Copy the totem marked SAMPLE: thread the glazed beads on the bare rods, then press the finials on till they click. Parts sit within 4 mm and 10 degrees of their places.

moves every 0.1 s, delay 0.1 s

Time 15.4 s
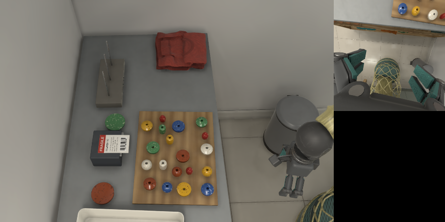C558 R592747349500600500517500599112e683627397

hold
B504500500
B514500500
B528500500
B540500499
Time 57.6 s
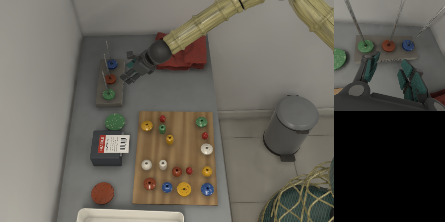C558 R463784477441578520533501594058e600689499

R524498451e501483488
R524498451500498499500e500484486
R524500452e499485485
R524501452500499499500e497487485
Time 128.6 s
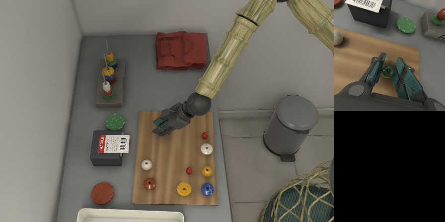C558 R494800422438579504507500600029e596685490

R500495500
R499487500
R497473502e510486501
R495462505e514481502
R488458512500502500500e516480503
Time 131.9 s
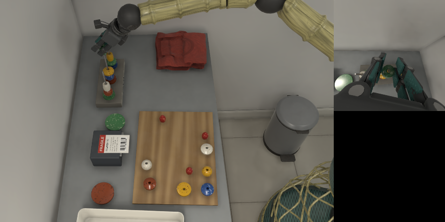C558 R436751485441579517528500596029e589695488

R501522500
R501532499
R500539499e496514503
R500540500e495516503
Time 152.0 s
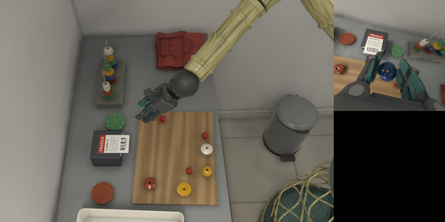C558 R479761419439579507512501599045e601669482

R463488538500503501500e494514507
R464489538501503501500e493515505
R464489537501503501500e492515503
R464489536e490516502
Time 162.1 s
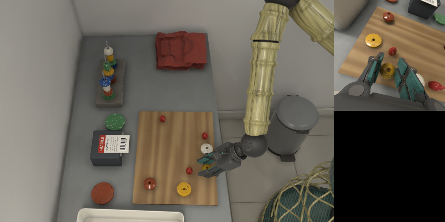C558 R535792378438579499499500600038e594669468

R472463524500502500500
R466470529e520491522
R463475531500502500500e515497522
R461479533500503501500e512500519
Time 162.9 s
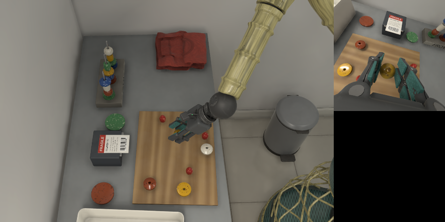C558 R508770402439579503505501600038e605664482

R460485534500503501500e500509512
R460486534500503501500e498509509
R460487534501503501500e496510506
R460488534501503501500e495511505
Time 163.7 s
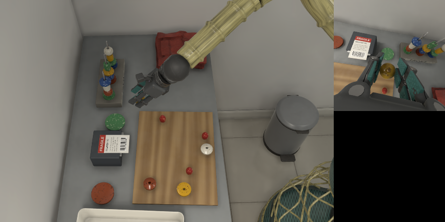C558 R472759433440579508514501599038e602673488

R460488533e487517498
R461489532501502501500e486517496
R463489531501502501500e485518495
R467490528501502501500e486516494
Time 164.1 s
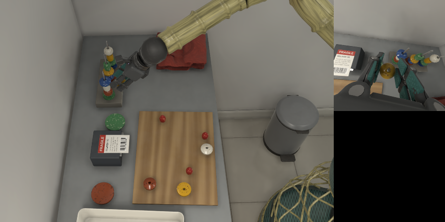C558 R455754448440579510517501599038e597681488

R471491524500502501500e487516493
R476492519e488513493
R481494515e490511494
R486496511e492509495
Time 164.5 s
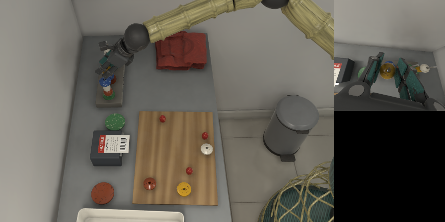C558 R442750460440579511520501598038e591688485

R490496508
R494497505500501501500
R497499502
hold
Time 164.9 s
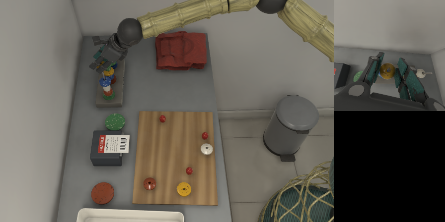C558 R437749464440579512520501598038e588691483

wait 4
R501499499
hold
hold
R500499499
hold
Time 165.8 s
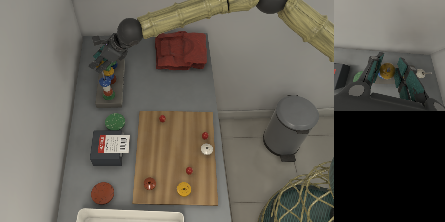C558 R437749464439579512520501598038e588691483

R500500499
R500506499
R500512499
R500514499
R501513499
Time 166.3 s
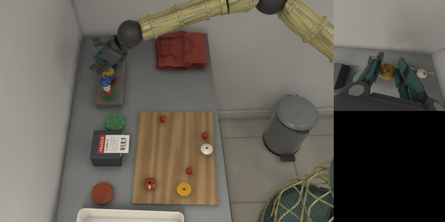C558 R437751463439579512520501598038e588692483

R501519499e498508503
R501526499e497512504
R500525500
R500519500
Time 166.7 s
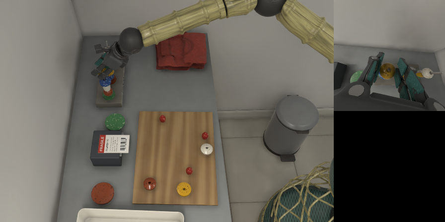C558 R437762463439579512520501598038e586696484

R500507500
R501501499
hold
R500500500
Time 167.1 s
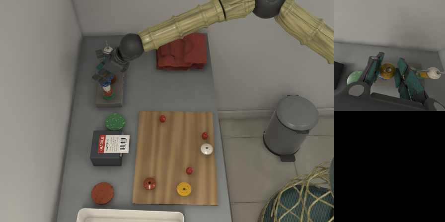C558 R437765463439579512520501598038e586697484

R500500500500500500511
hold
hold
hold
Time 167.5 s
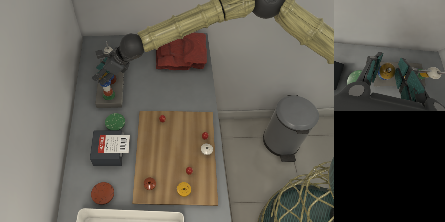C558 R437765463439579512520501598049e586697484

hold
hold
R505497499
R513493497
R526488491
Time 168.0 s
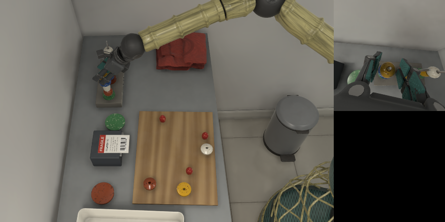C558 R438765463439579512520501598049e587696485

R537486484e522473514
R541488475e523472512
R541493467500500499523e520472505
R538499459e513475497
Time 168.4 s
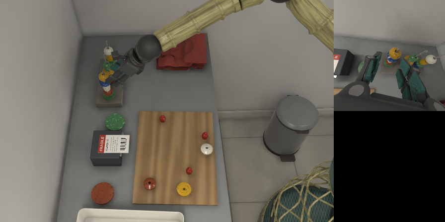C558 R454760455439578512520501598049e595685490

R535503455e508479491
R532507454e504482487
R531510454500499499500e501485485
R530512454e499486484
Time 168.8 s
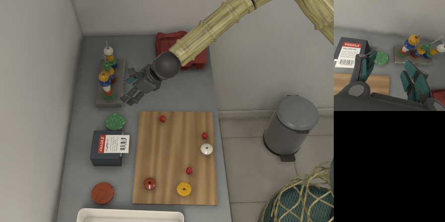C558 R469761436439578512520501598072e600675487

R530512454e497488482
R530513454e496490481
R530515455e495491479
R530515456e494492478
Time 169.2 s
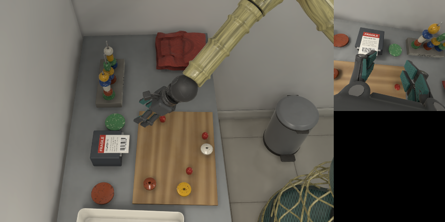C558 R482767416439578512520501598072e599669479

R530515455e492493477
R530516456e491495476
R530517456e491496474
R530516456e490498472
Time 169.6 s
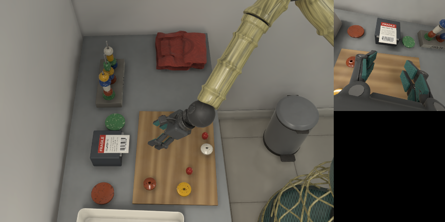C558 R496775394439578512520501598072e595665466

R529515456e490498471
R528515457e489500470
R528515459500499499500e490501470
R525514463e491501472
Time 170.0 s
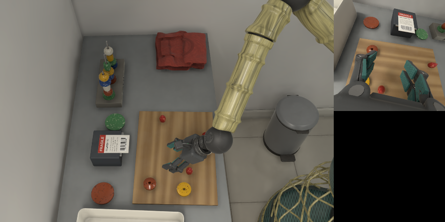C558 R507781377439579511519501598072e591665456

R522512467e492502474
R518509473e493502479
R515508479500500500500e494503483
R511506484
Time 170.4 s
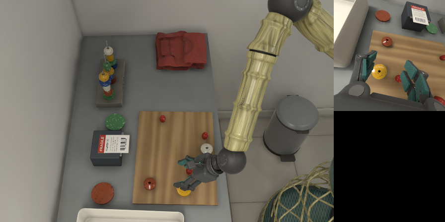C558 R517786363439579511519500598072e587666443

R508504488
R505502493
R502501497
R500501499
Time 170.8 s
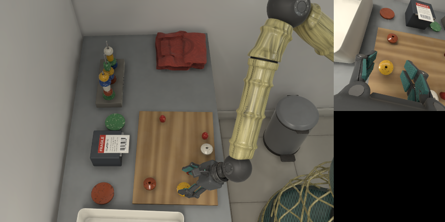C558 R519787360439579511519500598072e587666440

hold
hold
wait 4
R500500501
hold
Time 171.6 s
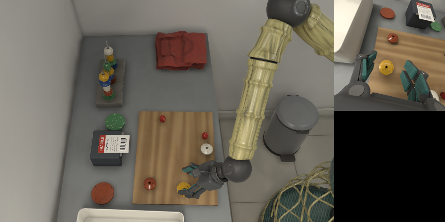C558 R519788359439579511519501598072e586666439

hold
hold
R498507500
R495515501
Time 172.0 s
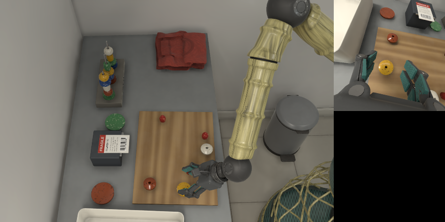C558 R519788360439579511519501598072e586666440

R491524501
R490527501e487520496
R493523501e489518498
R495515501
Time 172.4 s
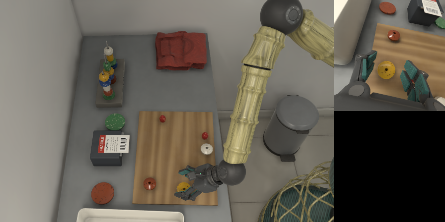C558 R516797360440579511519500598072e582673438

R498507500
hold
hold
R500499501500500500475
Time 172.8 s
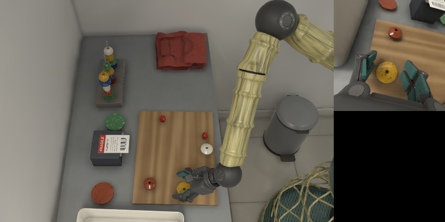C558 R514801360439579511519500598072e580676437

hold
hold
hold
hold
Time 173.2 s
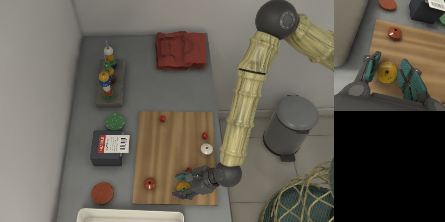C558 R514801361439579511519500598053e580675437

R501500499500500500493
R501500499500500500504
hold
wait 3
R500494500
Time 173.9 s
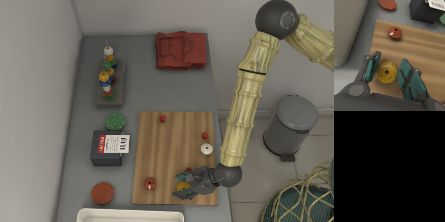C558 R514801361439579511519500598053e580675437

R499486501
R496472506
R492462512e516480518
R486460523e517481527
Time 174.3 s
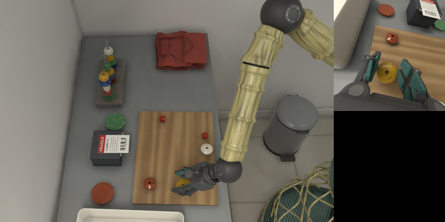C558 R513792362439579511519500598053e583671439

R479464533e517485532
R474470539e516490533
R473475541500501500500e514495532
R472478543e512498531
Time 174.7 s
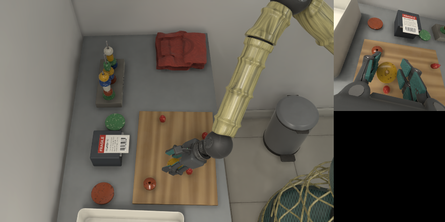C558 R504778377440579511519501598053e590665452

R472481544e510500530
R472483544e510502529
R472484544500501501500e509504527
R472485544e508506525
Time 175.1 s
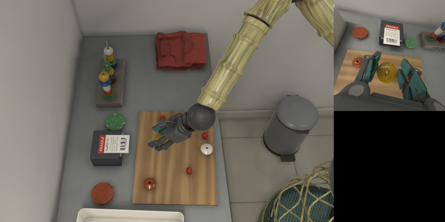C558 R490769399440579512520501598053e596665469

R471485545500501500500e507507524
R471486546e506508522
R471486545e505509521
R471486545500501501500e503510519
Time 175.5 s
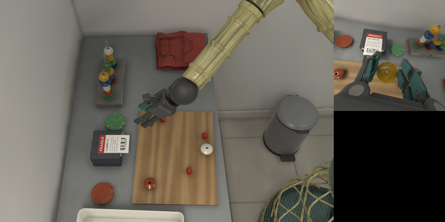C558 R479763417440579512521501598053e598668476

R471486545e502511517
R471487545501501501500e501513516
R471487545e499514514
R471487545e498514513
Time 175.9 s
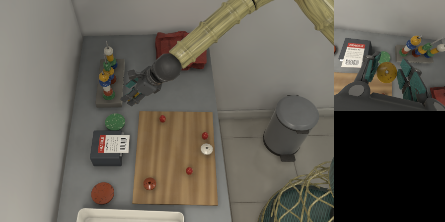C558 R466758437440579513522500598053e599673484

R471487545500501500500e497515511
R471488545e495516508
R471488544500501501500e494517507
R472488543e493518506
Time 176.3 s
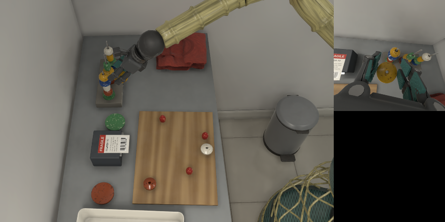C558 R452752459440579514523501597053e597682490

R474488541e492517503
R476489538e491516500
R479490533e490515498
R482491527e491513497
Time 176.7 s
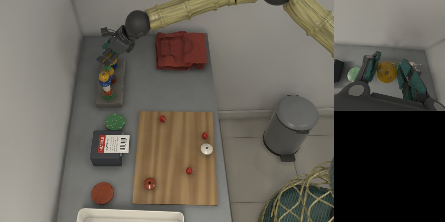C558 R441747477440579514523501597053e593690490

R486493521e492511497
R490495515
R493496510
R495496506
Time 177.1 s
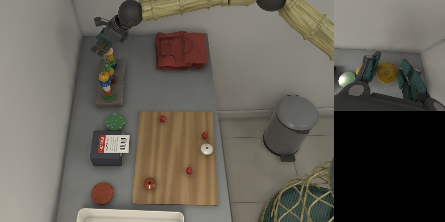C558 R437745484440579514523501597053e591694490

hold
R499500500
hold
hold
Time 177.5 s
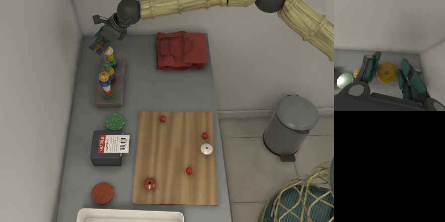C558 R436745485440579514523500597053e590695489

R501499499
R501500499
R500507499
R500515499
R500517499
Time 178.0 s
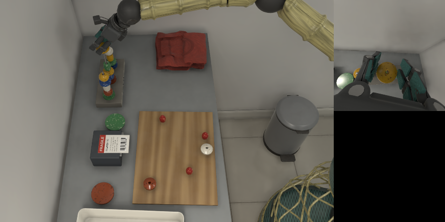C558 R436747485440579514523500597053e589695489

R501515499
R501513499
R500515499e498508503
R500522500e498511504
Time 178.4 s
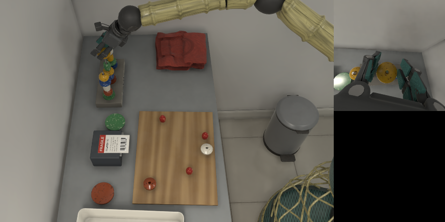C558 R436754485440579514523500597053e589698490

R500528500e498511503
R500525500e498509502
R500516499e498506501
R500508500
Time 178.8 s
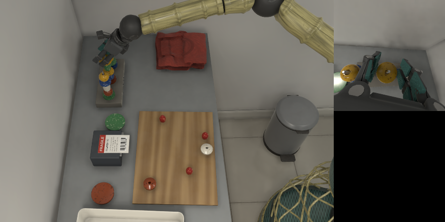C558 R436765485440579514523500597053e588702491

hold
hold
hold
R500499499500500500511
hold
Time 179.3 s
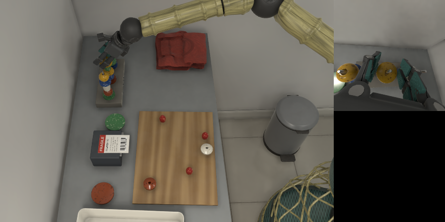C558 R436766485440579514523500597053e588702491

hold
hold
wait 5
R501499499
hold
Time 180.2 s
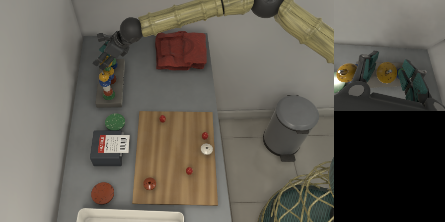C558 R436766485440579514523501597064e588702491

hold
hold
R505497498
R513494496
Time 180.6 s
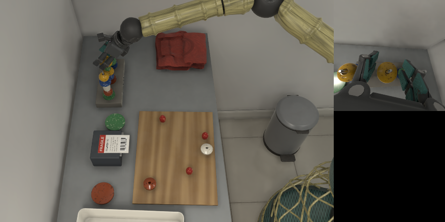C558 R436766485440579514523501597064e588702491

R525488490
R535485482e524471515
R537487469e522472511
R533493459500499499500e517475504
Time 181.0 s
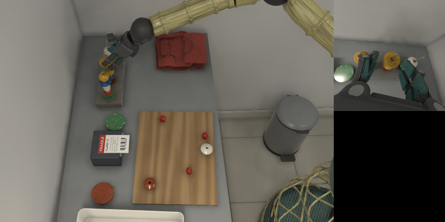C558 R448761479439578514523501597064e595693496

R526499451500498499500e509479495
R521504448500497499500e502483489
R519507447500497499500e498486486
R518509447500497499500e495488484
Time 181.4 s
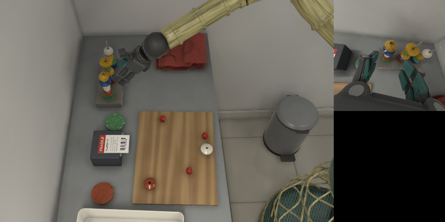C558 R459761458439578512520500598064e600683495

R517510448500497499500e494490482
R516512447500497500500e493491481
R516513448499497500500e491493480
R517514449499497499500e490494479
